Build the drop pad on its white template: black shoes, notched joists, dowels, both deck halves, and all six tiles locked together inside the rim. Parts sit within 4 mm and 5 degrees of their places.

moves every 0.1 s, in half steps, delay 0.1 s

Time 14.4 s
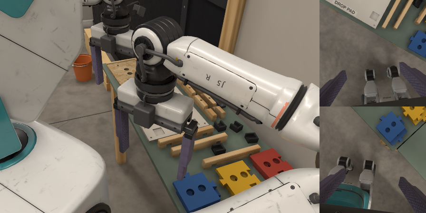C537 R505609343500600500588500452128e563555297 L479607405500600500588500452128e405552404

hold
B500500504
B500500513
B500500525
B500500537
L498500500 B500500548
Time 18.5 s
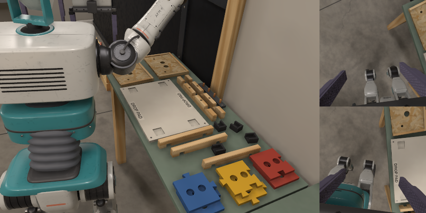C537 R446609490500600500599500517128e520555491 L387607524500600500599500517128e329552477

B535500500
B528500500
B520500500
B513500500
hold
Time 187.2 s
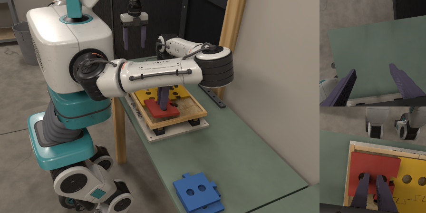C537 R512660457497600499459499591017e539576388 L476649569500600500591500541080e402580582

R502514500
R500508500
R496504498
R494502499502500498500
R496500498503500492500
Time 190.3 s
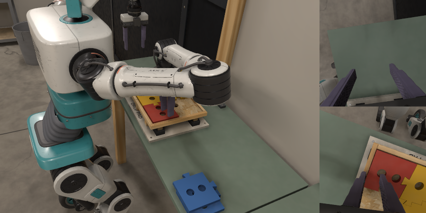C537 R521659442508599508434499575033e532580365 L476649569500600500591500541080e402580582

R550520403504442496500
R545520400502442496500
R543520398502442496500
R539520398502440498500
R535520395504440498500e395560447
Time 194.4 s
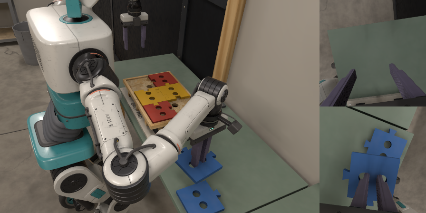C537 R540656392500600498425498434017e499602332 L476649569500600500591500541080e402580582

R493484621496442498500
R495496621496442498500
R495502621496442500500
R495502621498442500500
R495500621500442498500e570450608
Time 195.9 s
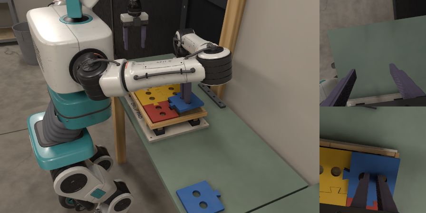C537 R537659468512599495541491409017e541580398 L476649569500600500591500541080e402580582

hold
R502500500
R502504500e498494502
R502508500
R502508500
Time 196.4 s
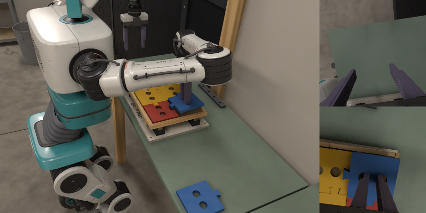C537 R537660468511599496541491409017e541579397 L476649569500600500591500541080e402580582

R500508500
R496504500
R492502503500500502500
R496504502503500508500
R500508500505500514500
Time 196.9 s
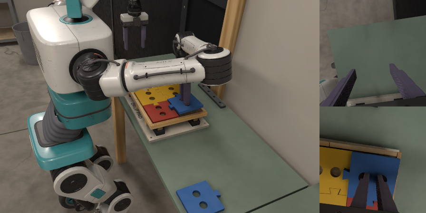C537 R536662468509600497541493409017e542581397 L475649569500600500591500541080e402580582

R504510498507500515500
R504510500505500512500
R502506500503500506500
hold
hold
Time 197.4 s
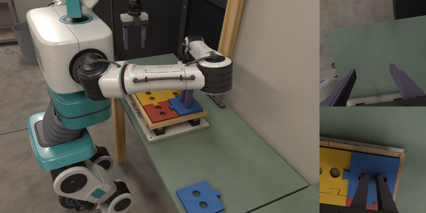C537 R537664468500600501541500409017e542584393 L476649569500600500591500541080e402580582

R500502500
R498506502
R498508502
R500508500500500500516
hold
hold
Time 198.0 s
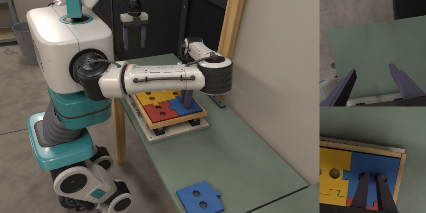C537 R537665468500600501541501409017e542584394 L476649569500600500591500541080e402580582

hold
hold
R500494500
R500486500
R500472500
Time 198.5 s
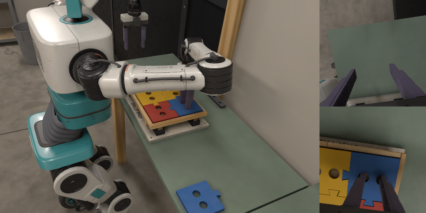C537 R537664468500600501541500409033e542584394 L476649569500600500591500541080e402580582

R500464498
R499470492500508500500
R500482480500518500500
R503494462500534498500
R503502446500550496500
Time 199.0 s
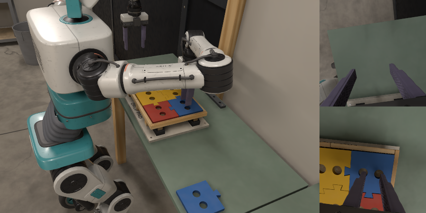C537 R537658465501600501532501405033e541581388 L476649569500600500591500541080e402580582

R504508431500562496500e484496437
R505514421500570496500
R505514419500574496500
R505514417498574496500
R505514417498574496500
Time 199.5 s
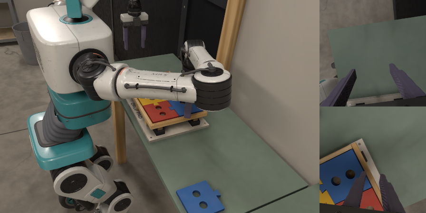C537 R538660444505600499469501405033e534584368 L476649569500600500591500541080e402580582

R507516419496574496500
R507516419496574496500
R505516419496572496500
R505514419494572497500
R505514419494574499500
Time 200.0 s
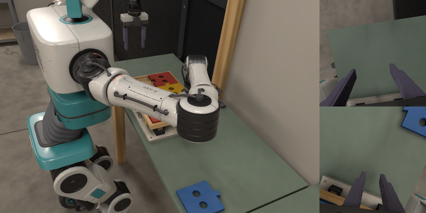C537 R539665421505600492414501448033e524590351 L476649569500600500591500541080e402580582

R505514419494574499500
R505514417494574499500
R505516417494574501500
R505516419494572501500
R505514419494572501500
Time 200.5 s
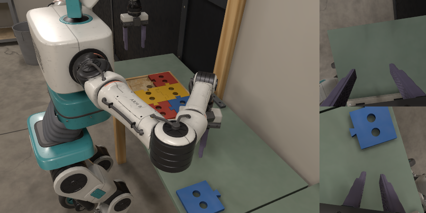C537 R541669398497599486402500518033e510597338 L476649569500600500591500541080e402580582

R507514419494572503500
R507514419496574502500e450522474
R505514421496572502500e454524478
R504514429496564502500e460518481
R503514440496554502500e469512487
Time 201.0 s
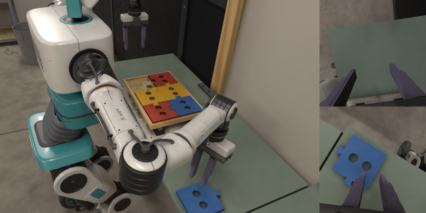C537 R542673376485598489436499577033e497602331 L476649569500600500591500541080e402580582

R502510456496538502500e479510492
R504506474498524500500
R503504488498510500500
hold
hold
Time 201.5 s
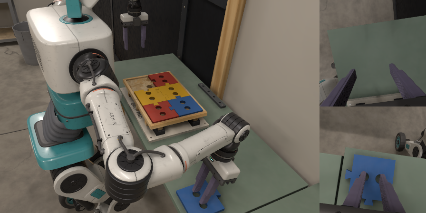C537 R542675367481598492459500591033e494604330 L476649569500600500591500541080e402580582

R500510502
R502518502
R504518502
R502512502
R504506504
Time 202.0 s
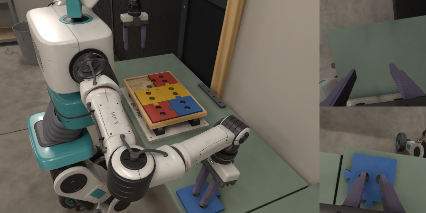C537 R543678368481598491459500591033e495603330 L476649569500600500591500541080e402580582

R506504503
R504506502502500496500
R502508502505500490500
R502508500509500483500
R502510500510500481500
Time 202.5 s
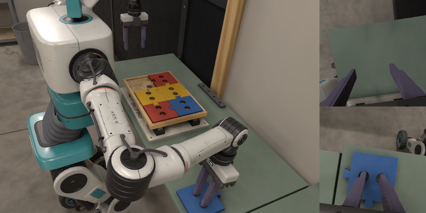C537 R544680368486599493459500591033e491604329 L475649569500600500591500541080e402580582

R500508500508500481500
R500504500507500483483
R500500500505500490500e469514495
R500500500
hold
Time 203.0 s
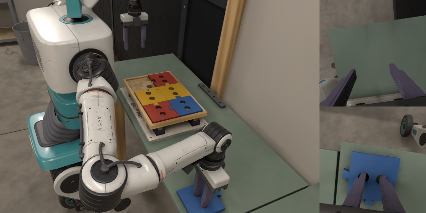C537 R544681368501600500459500591033e481608327 L475649569500600500591500541080e402580582

hold
hold
hold
R500492500
R498478502
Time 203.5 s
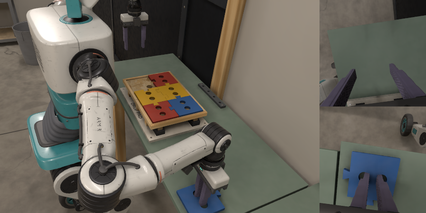C537 R544681368500600500459500591017e481608327 L476649569500600500591500541080e402580582

R495458512
R488442527e506502501
R479434552500500502500e523502506
R469434577
R462434596500500504500
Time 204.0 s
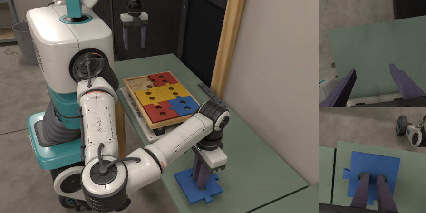C537 R539665380500600500459500591017e486607328 L476649569500600500591500541080e402580582

R455438608
R454454613502500504500
R454472613502500504500
R454486615502500504500
R452496615502500504500
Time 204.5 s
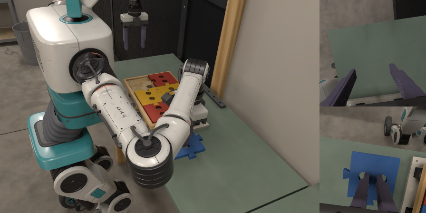C537 R527654410497600500458499591017e510595338 L476649569500600500591500541080e402580582

R452500615502500504500e594444582
R454500617504500504500e587440599
R454500617504500504500
R452500617503500506500
R454500617
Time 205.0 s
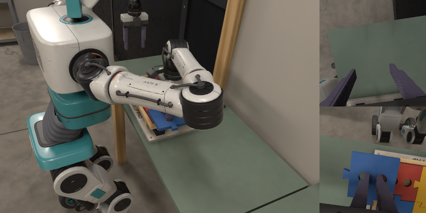C537 R514654442494600501458497591017e534581368 L476649569500600500591500541080e402580582

R454500617504500504500
R452500617e526474632
R454500617504502504500e512478633
R454500619e502488630
R454500619504500504500e491496625
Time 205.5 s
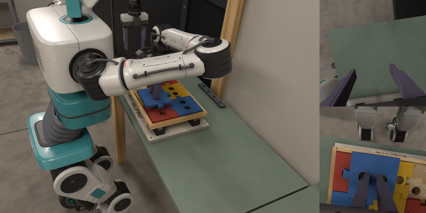C537 R502654473492600502459495591017e540574406 L476649569500600500591500541080e402580582

R454500619504500504500e482502618
R456502614504500504500e474504611
R459510604504500504500
R464516592
R476518566
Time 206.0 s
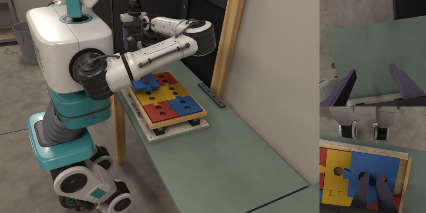C537 R490656501490599503459493591017e533576435 L476649569500600500591500541080e402580582

R486518541502500502500
R496512520
R501504508
hold
hold
R502504500502500500500
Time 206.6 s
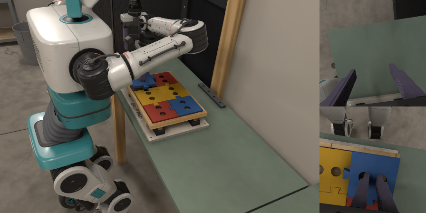C537 R488659507489599504459492591017e531578440 L476649569500600500591500541080e402580582

R502508500
R500508500
R500508500
R504506500
R506502497
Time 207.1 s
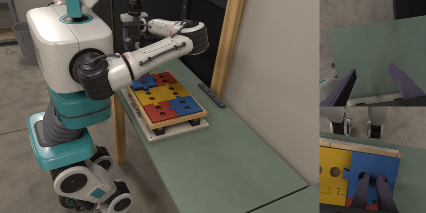C537 R488661507489599505458491591017e532579439 L476649569500600500591500541080e402580582

R504504498497500492500
R500508500495500486500
R498510502495500484500
R498510502497500486500
R500506500497500492500
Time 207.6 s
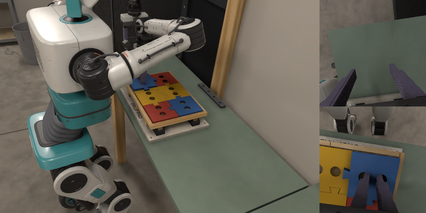C537 R489663507498600501458498591017e528577445 L476649569500600500591500541080e402580582

hold
R500498500
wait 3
R500502500
R500506502500502500500
R500508502
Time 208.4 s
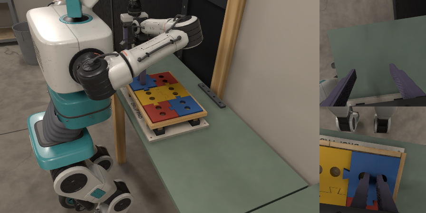C537 R489664507500600500458500591017e527577445 L476649569500600500591500541080e402580582

R500508500500500500516
hold
hold
hold
R500502500
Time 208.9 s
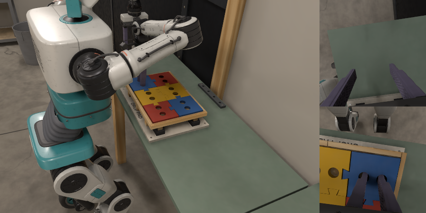C537 R489665507500600500459500591033e527578446 L476649569500600500591500541080e402580582

hold
R500498500
R500488500
R500474498
R503450494
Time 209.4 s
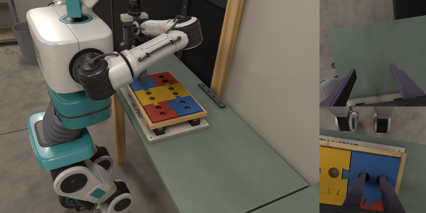C537 R489664507500600500459500591033e527576445 L476649569500600500591500541080e402580582

R509428487500500500540
R516420475498500500540
R521418464498500500540
R528420455500500500540
R532420449500500500540
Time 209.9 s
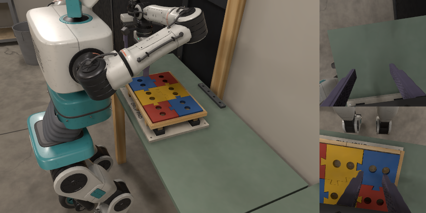C537 R493643500501600500459500591067e530566433 L476649569500600500591500541080e402580582

R533420447498500500527
R533424447
R530444453
R525466460
R518490472
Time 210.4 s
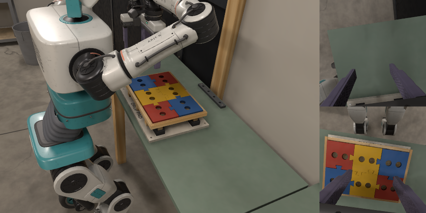C537 R501624487500600500459500591100e533560417 L476649569500600500591500541080e402580582

R511506483
R505508492
hold
hold
hold
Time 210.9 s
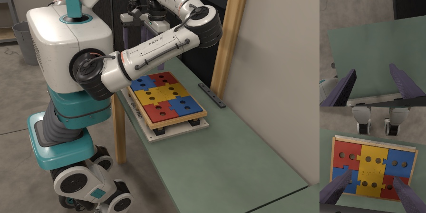C537 R503624483500600500459500591100e534561415 L476649569500600500591500541080e402580582

hold
hold
hold
hold
hold
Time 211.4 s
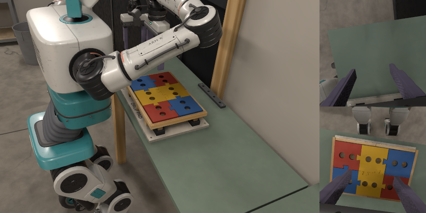C537 R503624483500600500459500591100e534561415 L476649569500600500591500541080e402580582

hold
hold
hold
hold
hold
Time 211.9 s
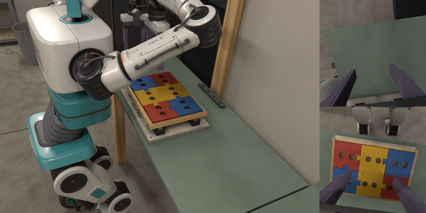C537 R503624483500600500459500591100e534561415 L476649569500600500591500541080e402580582

done
